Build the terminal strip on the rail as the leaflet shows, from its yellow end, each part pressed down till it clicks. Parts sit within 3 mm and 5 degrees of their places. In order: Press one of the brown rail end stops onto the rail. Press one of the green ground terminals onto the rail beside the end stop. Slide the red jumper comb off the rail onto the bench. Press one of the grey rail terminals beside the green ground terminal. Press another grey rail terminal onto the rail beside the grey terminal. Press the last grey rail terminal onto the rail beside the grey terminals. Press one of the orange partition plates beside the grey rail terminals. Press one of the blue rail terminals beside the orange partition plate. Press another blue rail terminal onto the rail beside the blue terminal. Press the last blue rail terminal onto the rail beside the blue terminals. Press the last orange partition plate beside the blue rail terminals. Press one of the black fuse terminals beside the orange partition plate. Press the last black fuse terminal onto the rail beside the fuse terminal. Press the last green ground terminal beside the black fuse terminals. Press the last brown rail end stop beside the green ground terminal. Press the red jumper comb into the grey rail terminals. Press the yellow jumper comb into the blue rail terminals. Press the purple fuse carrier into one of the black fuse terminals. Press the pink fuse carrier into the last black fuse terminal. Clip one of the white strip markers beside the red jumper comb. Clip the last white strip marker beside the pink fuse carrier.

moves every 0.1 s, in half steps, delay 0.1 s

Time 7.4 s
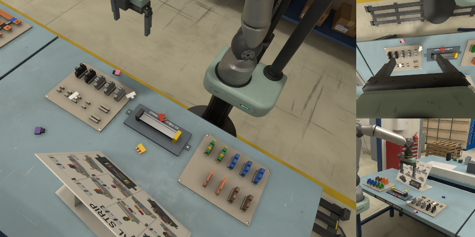C560 R477638414500600500586500448110e566562425

hold
R507494492
R517488480
R533492459
R549504436
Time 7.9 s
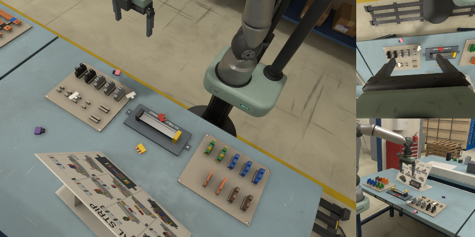C560 R481637409500600500586500448110e569562424

R561516424500492500500
R564522419500482500500
R564526419500472500500
R564528419500464500460
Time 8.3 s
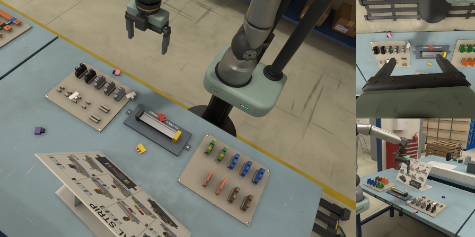C560 R495641392500600500592501460110e577561422

R565530422498462499460
R563530421498460499460
R564532419500460500485
R564532419500460500500
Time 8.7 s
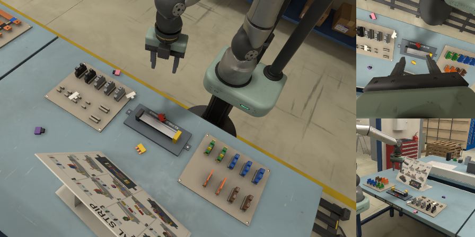C560 R509648374499600500599501489054e580561421

R565532422498460499500
R562532423498460499500
R563534421500460500500
R563534421500460500500
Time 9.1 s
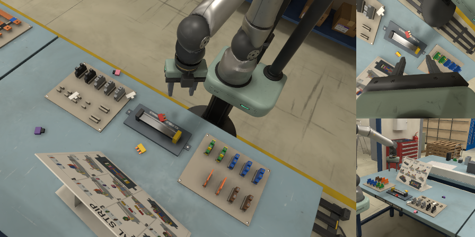C560 R522655356499600500598500520054e578561418

R563534421498460499500
R563534421498460499500
R563534421500460500500
R562534423500460500500e448514458
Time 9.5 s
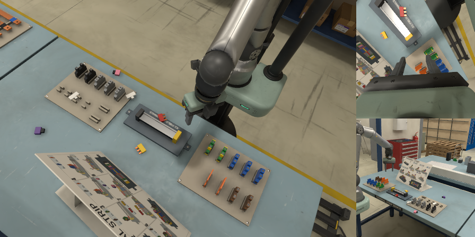C560 R536663339500600500587500549054e570563412

R563536421498460499500e447518452
R560536422498460499500
R563536421500460500500
R562536423500462500500
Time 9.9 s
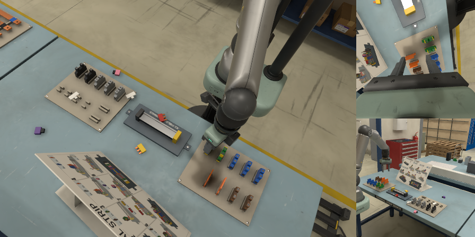C560 R550671321500600501568500573054e558568399

R562538423498466499500
R565538422498474499500
R561540424500484500500
R556542429
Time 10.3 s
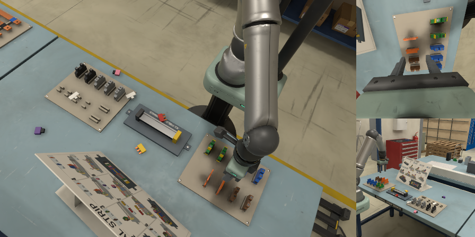C560 R563679304500600501552499585054e553577382

R543542447
R526542469
R510530487
R502512497
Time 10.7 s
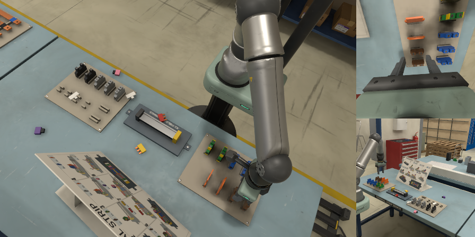C560 R570688296500600501552499586054e554583371

R500502500
hold
hold
R499502502
R501512503
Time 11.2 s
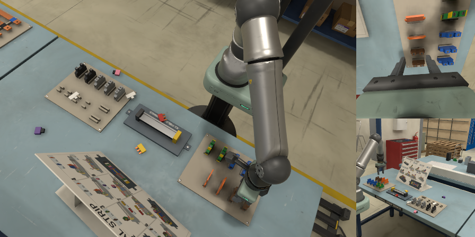C560 R570688296500600500552500586054e554583371

R500524504
R500532507
R499536509
R500536507
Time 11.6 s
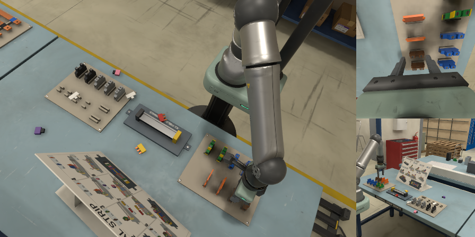C560 R570695297500600501552499585054e553585369

R501532503
R502528501
R501524503
R499514502
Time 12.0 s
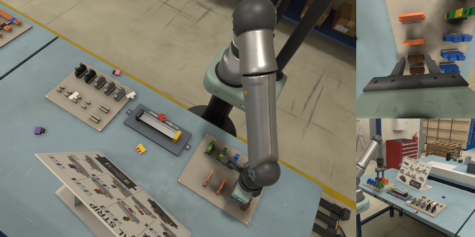C560 R570701298500600501552499586054e553587367

hold
hold
R500500500500500500460
R500500500500500500460
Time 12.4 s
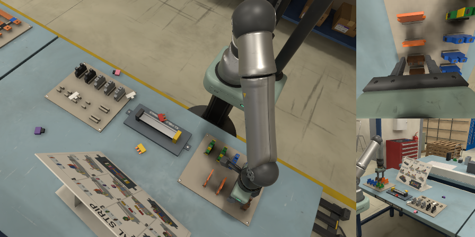C560 R570702298500600501552499586041e552587367

R500500500500500500460
hold
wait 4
R500480500
R497458501
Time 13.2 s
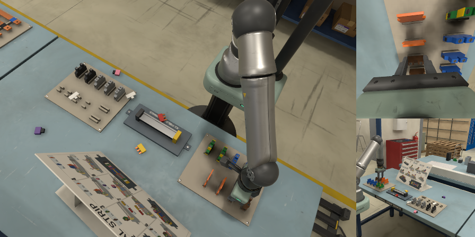C560 R570700298500600501552499586040e553587367

R490438508
R481428521500500500500
R463430539
R446440552
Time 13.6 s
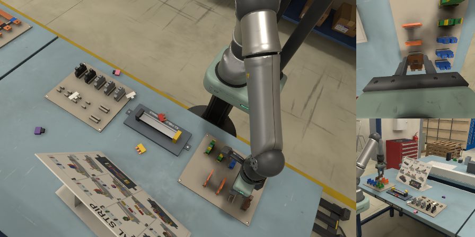C560 R565686302500600500552500586040e553579378

R438454561
R434462565
R432470569e499472569
R429476569
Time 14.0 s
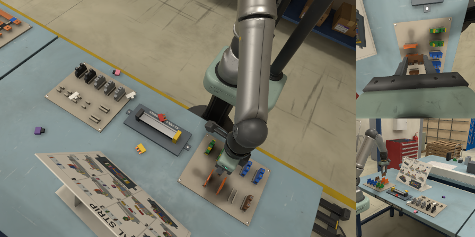C560 R551677317500600500552500586040e553571394

R429482569
R429486569
R429492569
R429498569
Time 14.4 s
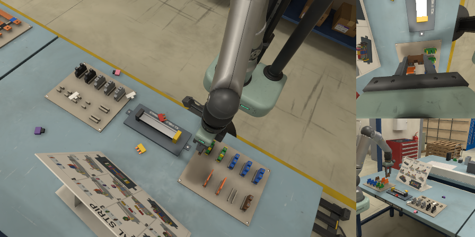C560 R535674332500600500552500586040e556567406

R429504569
R429514569
R436532565
R448548553
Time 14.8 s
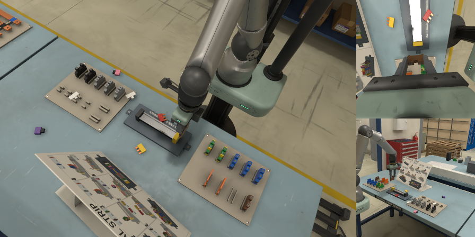C560 R521677348500600500552500586040e556566412

R466556534
R485552514
R495532504
hold
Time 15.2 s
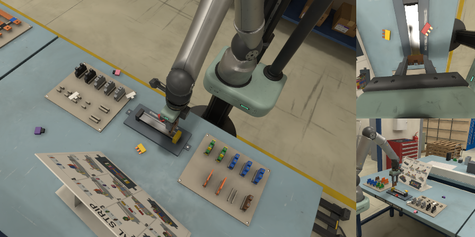C560 R516688352500600500552500586040e549568411

hold
R500500500
hold
hold
R505512496
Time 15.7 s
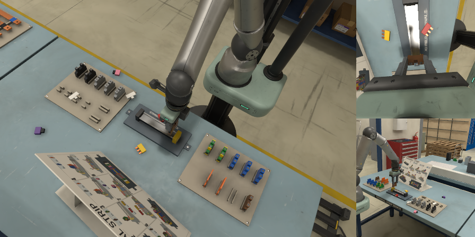C560 R516688352500600500552500586040e549568411

R511522493498500499500
R511530493
R506530497
R502528497
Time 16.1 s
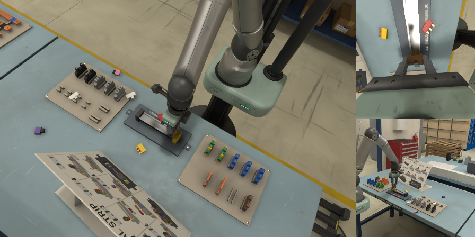C560 R518694351500600500552500586040e546570408

R501524498
R500520500
R500520500
hold
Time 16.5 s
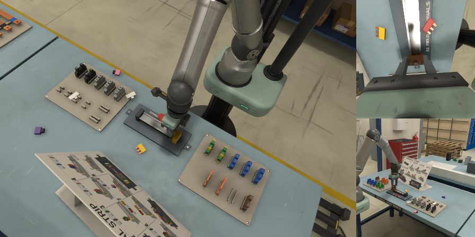C560 R518696351501600500552500586040e543571407

hold
R500508500
R502498501
R502496501
hold
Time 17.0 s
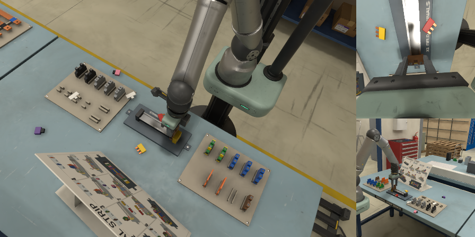C560 R518696351501600500552500586040e544571407

hold
R500500500
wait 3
R500500500500500500510
hold
hold
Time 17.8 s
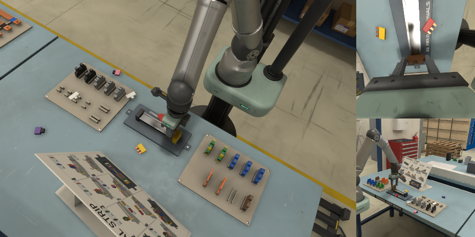C560 R518696351501600500552500586050e544571407

hold
R500492500
R500474500
R508462498
R526460492
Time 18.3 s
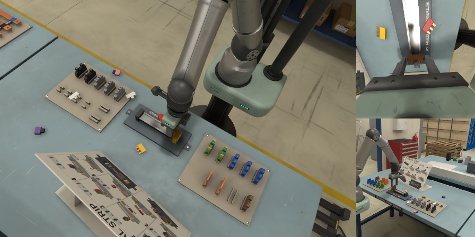C560 R518692351500600500552500586050e547569409

R549466485
R571478479
R587492475
R591502472
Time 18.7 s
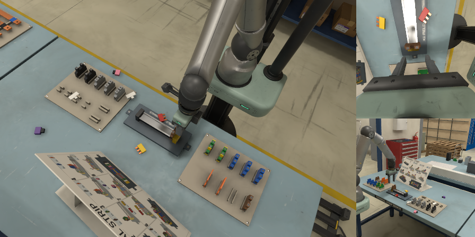C560 R530686347500600500552500586050e557566409

R589510476
R580522478
R565532480500500500500
R538536487
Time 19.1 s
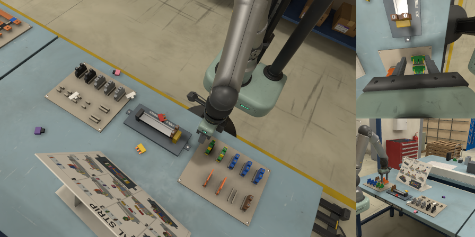C560 R549689342500600500552500586050e559566403

R516532496
R505518499
hold
hold
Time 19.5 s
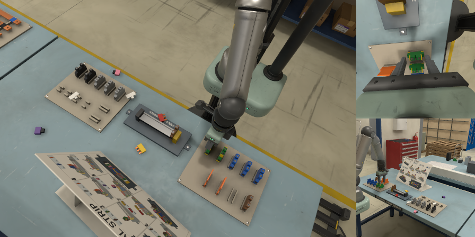C560 R552695340500600500552500586050e557568400

hold
hold
R500514500
R500528500
R500532500
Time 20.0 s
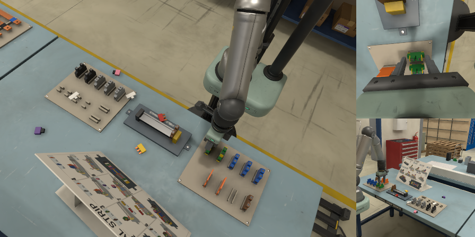C560 R552698340500600500552500586050e555569398

R500526500
R500514500
hold
hold
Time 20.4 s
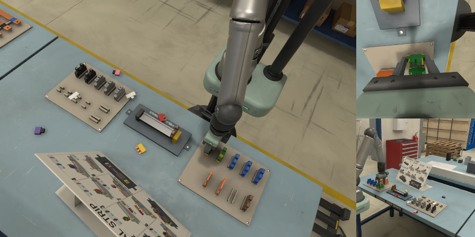C560 R552701340500600500552500586050e553571395

R500500500500500500460
R500500500500500500460
R500500500500500500461
hold
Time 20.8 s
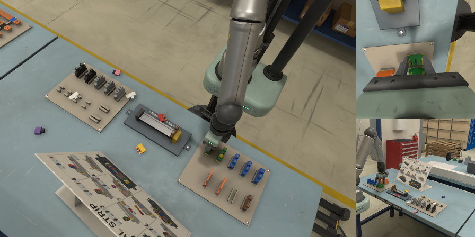C560 R552701340500600500552500586037e553571395

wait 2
R500482500
R496464500
R482454508
R462452513
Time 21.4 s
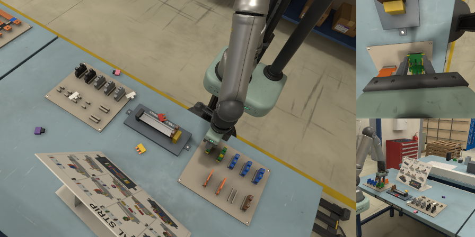C560 R550695341500600500552500586037e556568400

R440452518
R425454525
R416458527
R414462528
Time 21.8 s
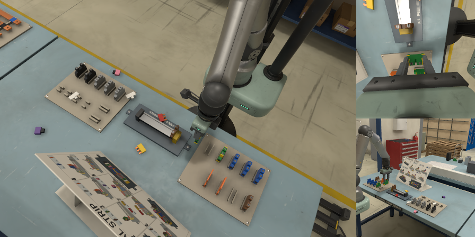C560 R535685346500600500552500586037e559565409

R412468527
R414478528
R427498525
R446518517
